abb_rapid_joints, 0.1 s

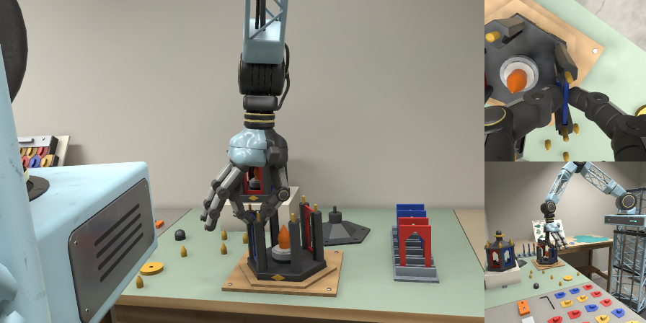R joints 39 49 30 105 -28 38 -103, 673 -149 132, -5 12 -99, -33 94 13, 0, tips 0 -13 175, 30 95 176, 0 11 178, -30 95 176. Torso joints 677. Camera -205 -253 423, 97 13 -20, 12 -99 -8
MoveAbsJ [38.8,49.1,30.2,105.0,-27.7,38.3,-103.3], vmax, fine, tool0;
g_MoveTo 0.2;
Set_thumb [0.0,-12.8,174.8];
Set_index [30.3,94.7,176.1];
Set_middle [0.0,10.7,177.8];
Set_ring [-30.3,94.9,176.0];
Set_torso [676.7];

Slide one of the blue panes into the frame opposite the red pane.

MoveAbsJ [38.7,49.3,30.1,105.0,-27.8,38.0,-103.2], vmax, fine, tool0;
g_MoveTo 1.4;
Set_thumb [0.0,-13.3,174.8];
Set_index [30.3,94.0,176.1];
Set_middle [0.0,11.1,177.6];
Set_ring [-30.3,94.8,176.1];
